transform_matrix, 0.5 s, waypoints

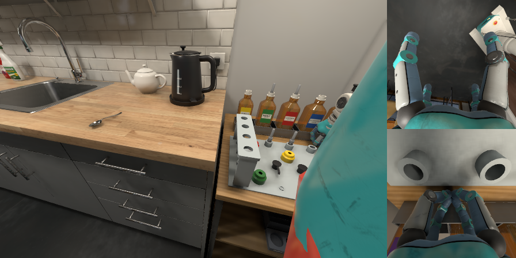R 61 -811 21, 11 -20 -97, 95 -25 16, 3, tips 0 -8 122, 8 0 122, 0 8 123, -9 0 122. L 507 316 290, 0 0 -100, 0 -100 0, 126, tips 0 73 123, 73 0 123, 0 -73 123, -73 0 123. Base. Head -47 33. Camera 136 -65 414, 57 -61 -54, -73 -68 0
right matrix: 0.280 0.953 0.115 0.061 0.946 -0.254 -0.201 -0.811 -0.163 0.165 -0.973 0.021; gripper: 0.003; thumb: 0.000 -0.008 0.122; index: 0.008 0.000 0.122; middle: 0.000 0.008 0.123; ring: -0.009 0.000 0.122
left matrix: 1.000 0.000 -0.001 0.507 0.000 -1.000 0.000 0.316 -0.001 0.000 -1.000 0.290; gripper: 0.126; thumb: 0.000 0.073 0.123; index: 0.073 0.000 0.123; middle: 0.000 -0.073 0.123; ring: -0.073 0.000 0.123
base: 0.000 0.000 0.000
head: -0.821 0.575

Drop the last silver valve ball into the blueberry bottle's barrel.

right matrix: 0.281 0.953 0.114 0.061 0.946 -0.255 -0.198 -0.811 -0.160 0.164 -0.973 0.019; gripper: 0.019; thumb: 0.000 -0.015 0.123; index: 0.015 0.000 0.123; middle: 0.000 0.017 0.124; ring: -0.016 0.000 0.124
left matrix: 1.000 0.000 -0.001 0.507 0.000 -1.000 0.000 0.315 -0.001 0.000 -1.000 0.291
